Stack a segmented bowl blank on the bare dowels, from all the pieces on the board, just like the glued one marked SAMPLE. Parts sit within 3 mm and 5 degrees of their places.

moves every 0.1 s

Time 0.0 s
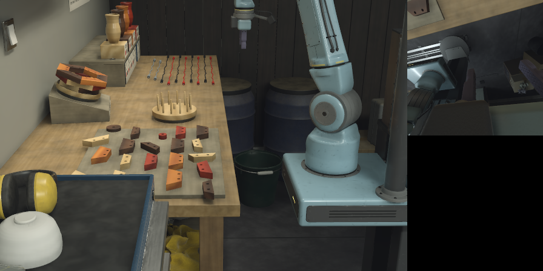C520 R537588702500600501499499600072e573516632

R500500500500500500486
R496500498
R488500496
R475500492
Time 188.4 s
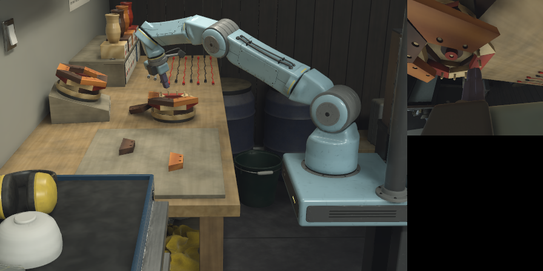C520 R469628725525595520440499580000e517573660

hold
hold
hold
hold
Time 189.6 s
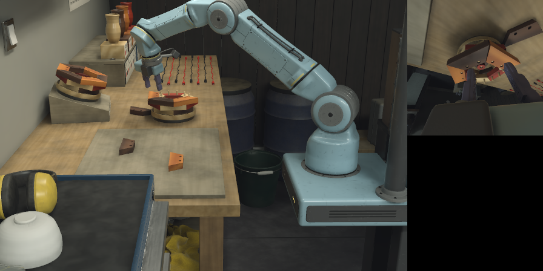C520 R464623697515597519423499564048e521551643

R489499446495484503500
R489500446495484503500
R490499447495484503500
R490500447494485502500
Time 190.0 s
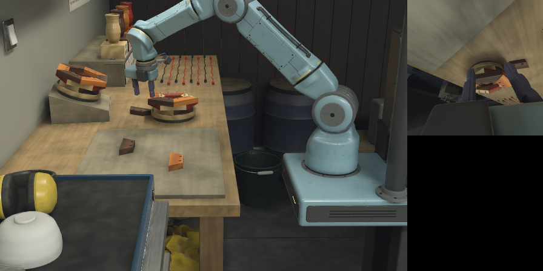C520 R459622673506599515410499543048e525543633

R490502446494484502500
R490504447495484502500
R490506446494484501500
R490509448494485500500
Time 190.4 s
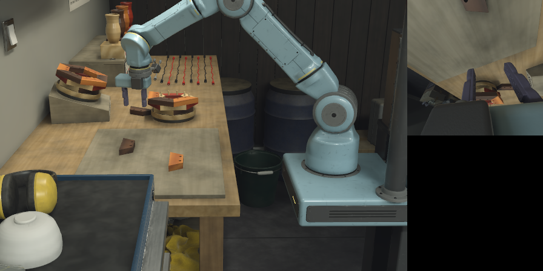C520 R455624650501600508402500520048e526540627

R491513450494486501500
R492518453495487501500
R494522464497491500500
R495524475498495500500
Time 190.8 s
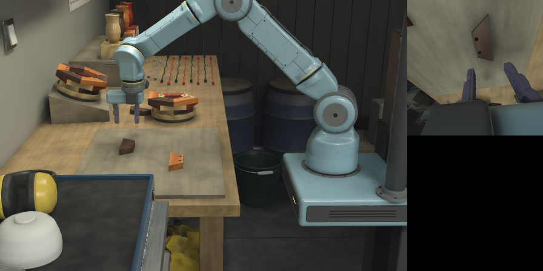C520 R452632630500600501400500501048e523542622

R498520487
R499513495
R500506500
R500502501
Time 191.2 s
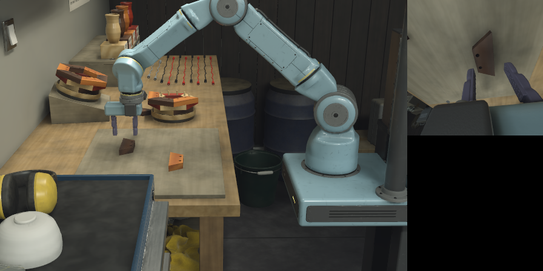C520 R451638626500600500400500500048e521544622

hold
hold
R500504500
R501509500
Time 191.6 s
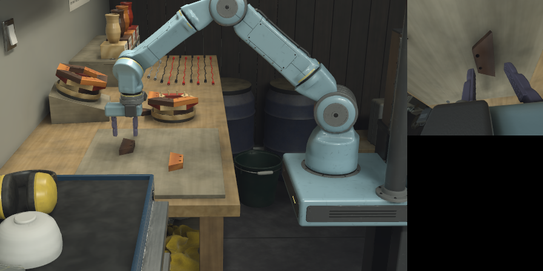C520 R451639626500600500400500500048e520545622

R501513500
R501514500
R500514499500499500500
R500513499
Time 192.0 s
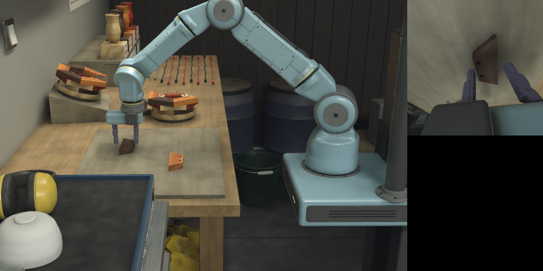C520 R451645626500600500400500499048e518547622

R499511500500500500500
R499508501500500500460
R499505500500500500460
R499503500500500500460
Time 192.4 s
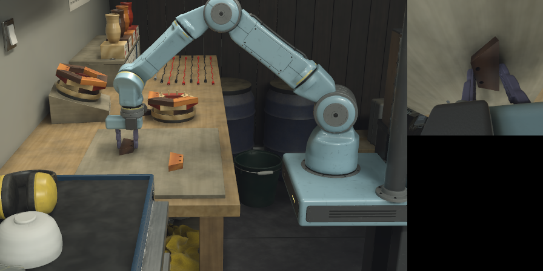C520 R451648626500600500400500499038e517549622

R500501500500500500462
R500501500
hold
hold
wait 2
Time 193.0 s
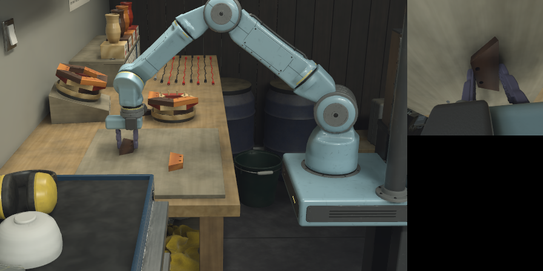C520 R451648626500600500400500499037e517549622

R500493500
R500483501500501500500e506492495
R502470504500504500500
R504463509500509500500
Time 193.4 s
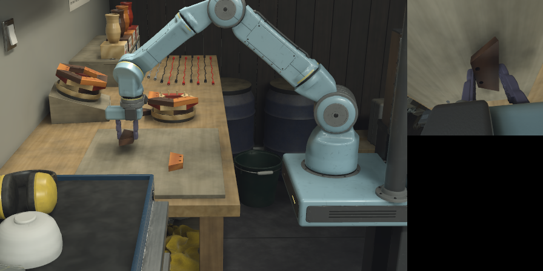C520 R451639627500600500400500503037e519546621

R509465520500521500500
R512472530500531499500
R514480534500536499500
R514486534500538500500
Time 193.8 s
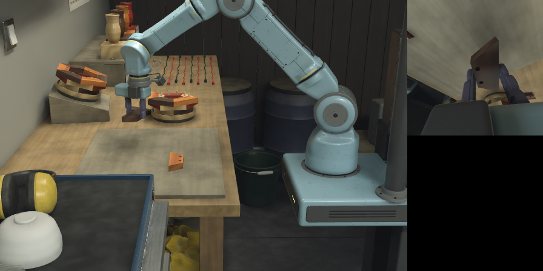C520 R457628640500600500413500548037e526539623

R514491533500538500500
R514493534500538499500
R515495535500538499500
R515496536500538499500
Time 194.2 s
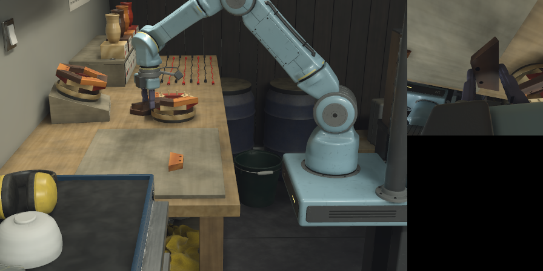C520 R463625655500600499454501589037e529537625

R515497536500538500500
R514499535501538500500
R514499534500538499500
R514500535500538499500
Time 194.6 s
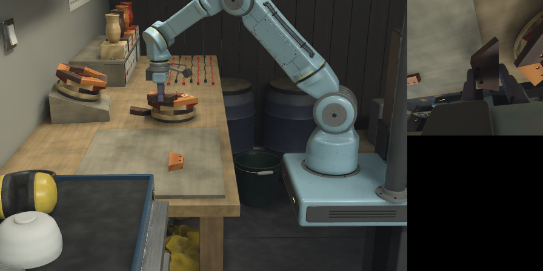C520 R469624671500600499511501599037e529537628

R515500536500538500500
R515500536500538500500
R515500536500538500500e493508507
R514501535500537500500e492509508
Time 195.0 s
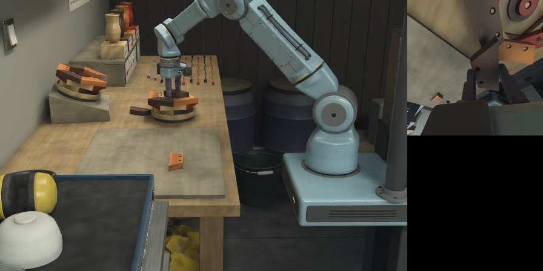C520 R476624687499600499563501577037e527540632

R514501534500537500500
R515502536500538499500
R515502537500537500500
R516503537500536500500
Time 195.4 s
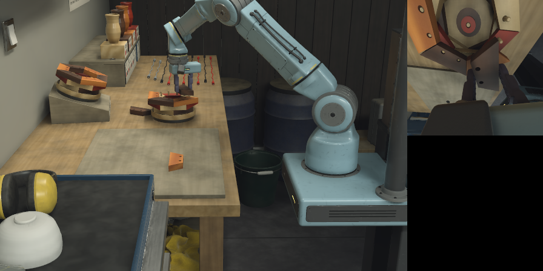C520 R481625700499600499593501537037e525545638

R516504538500528500500
R514506535500518500500
R511507526500509500500
R506506514
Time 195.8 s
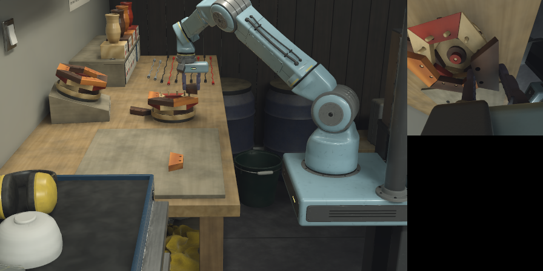C520 R488628716499600499600501507037e524550646

R502504505
hold
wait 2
R500500500
R501502501501500500500
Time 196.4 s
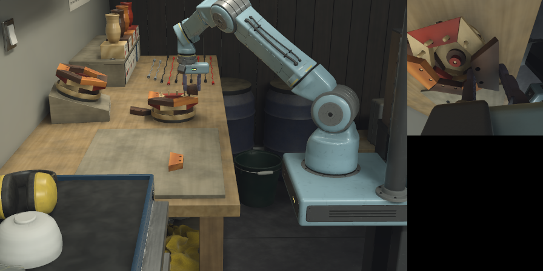C520 R488628716499600499600501507037e523551647

R502503501
R501504500
R500505499
R499506499
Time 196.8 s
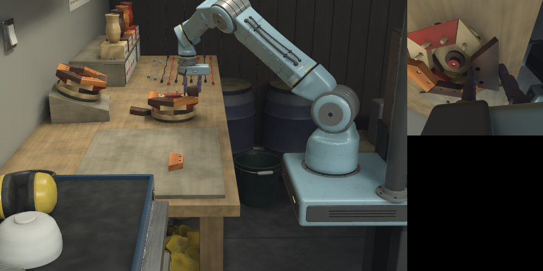C520 R488630716499600500600501507037e523551647

R500506500
R500506500
R500506500
R500506500
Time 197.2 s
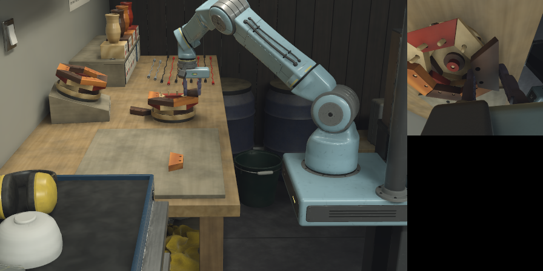C520 R488632716499600500600501507037e522553647

R501505500
R500504500
R500502500
R500501500
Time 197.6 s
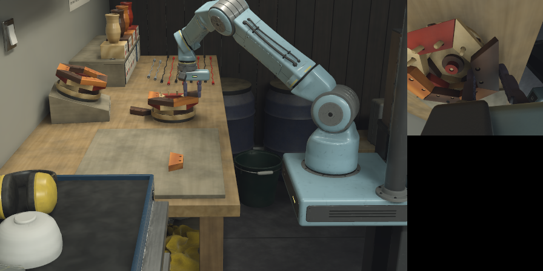C520 R488635716499600500600501507037e522553648

hold
hold
R503500499
R508500498
R516500495
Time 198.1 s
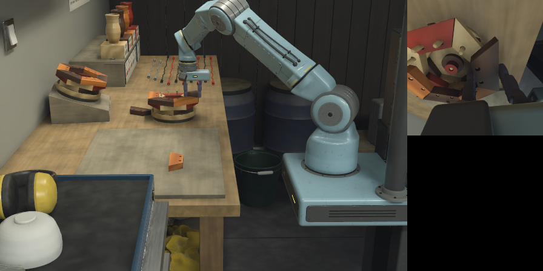C520 R488634716498600500600502507037e523552647

R525500493
R529500492500500499500
R528500493
R522500494
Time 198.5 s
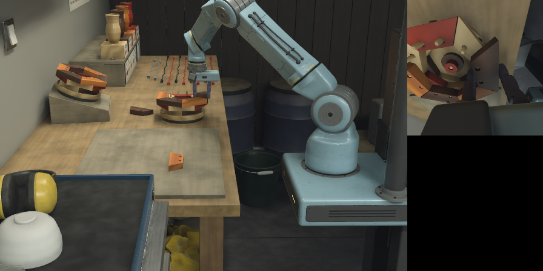C520 R498634713498600501600502507037e526546645

R516500497
R507500499
R501501501
hold
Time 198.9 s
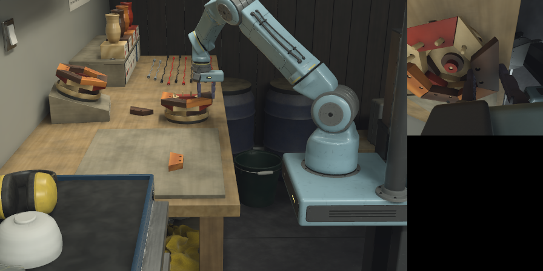C520 R500634712498600500600502507037e527545644

hold
R500501501500500500510
R500501501500500500508
hold
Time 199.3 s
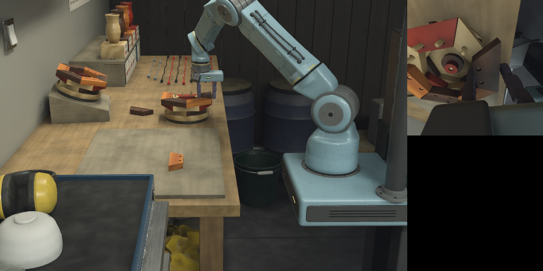C520 R500635713499600500600501506045e527546645

hold
hold
hold
R499492500
R497485500500500500503
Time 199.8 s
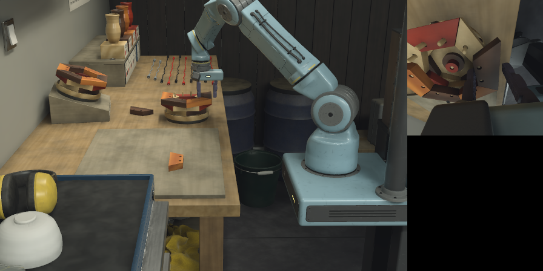C520 R500632713499600500600501506045e527545644

R491481502500503500500
R484482504499509500500
R477487506497520500500
R471492508496530500500e481525506
